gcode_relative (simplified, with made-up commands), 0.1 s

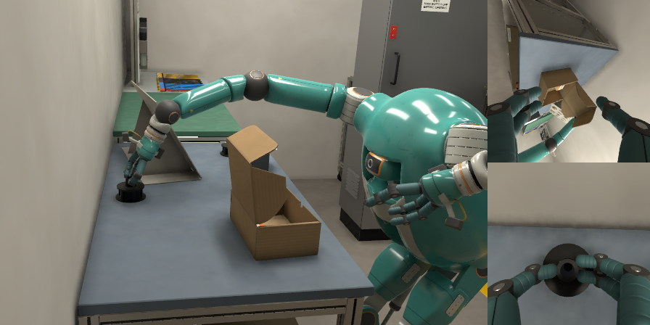R 777 -329 49, 48 -5 -88, -8 -100 1, 23, tips 0 -23 128, 12 17 129, -12 18 130. L 368 316 194, 54 -62 -57, 83 26 50, 82, tips 0 51 146, 12 -48 147, -12 -49 147. Base. Camera 954 1054 566, -34 -89 -31, -94 34 5

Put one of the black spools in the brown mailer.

T1 G91 G1 X0.0 Y-0.3 Z1.4 A0.0 B0.0 C0.0 S7.2
T1 M100 (thumb) 0.0 2.2 -0.9
T1 M100 (index) 0.0 -1.7 -0.1
T1 M100 (middle) 0.0 -2.4 0.9
T2 G91 G1 X0.0 Y0.0 Z0.0 A0.0 B0.0 C0.0 S81.5
